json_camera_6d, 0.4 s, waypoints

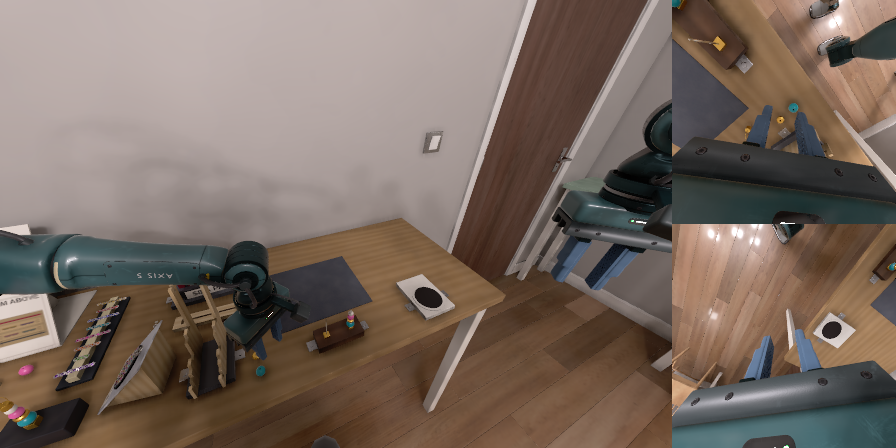R 360 77 333, 0 85 52, -92 -20 33, 31. L -135 242 454, 0 85 52, -52 45 -73, 33. Base. Camera 538, 0 -86 -52
{"right": {"position": [0.360, 0.077, 0.333], "rotation": [-0.385, 0.480, -0.789, -0.923, -0.204, 0.326], "gripper": 0.031}, "left": {"position": [-0.135, 0.242, 0.454], "rotation": [0.857, 0.265, -0.442, -0.516, 0.449, -0.730], "gripper": 0.033}, "base": [0.000, 0.000, 0.000]}

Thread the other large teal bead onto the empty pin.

{"right": {"position": [0.360, 0.077, 0.333], "rotation": [-0.385, 0.480, -0.788, -0.923, -0.203, 0.326], "gripper": 0.032}, "left": {"position": [-0.158, 0.278, 0.462], "rotation": [0.915, 0.207, -0.345, -0.402, 0.480, -0.780], "gripper": 0.033}, "base": [0.000, 0.000, 0.000]}
